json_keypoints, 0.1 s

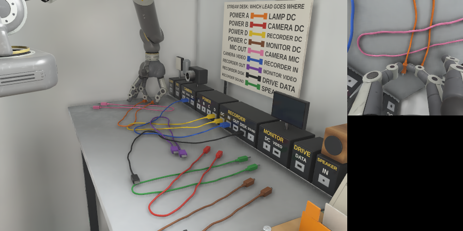R 664 205 883, 0 2 -100, -47 88 2, 7, tips 0 -17 175, 30 100 174, 0 13 177, -30 103 173. Base. Camera -112 -824 1267, 62 71 -34, 75 -66 0
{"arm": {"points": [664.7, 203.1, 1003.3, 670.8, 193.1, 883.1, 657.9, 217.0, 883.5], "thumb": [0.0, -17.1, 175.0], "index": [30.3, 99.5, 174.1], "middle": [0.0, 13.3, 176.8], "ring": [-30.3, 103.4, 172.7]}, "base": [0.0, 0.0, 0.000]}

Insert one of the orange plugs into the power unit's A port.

{"arm": {"points": [664.4, 203.4, 1009.1, 668.4, 197.1, 888.9, 658.9, 214.7, 889.4], "thumb": [0.0, -1.0, 168.4], "index": [30.3, 94.7, 176.5], "middle": [0.0, -9.5, 165.8], "ring": [-30.3, 100.4, 173.7]}}
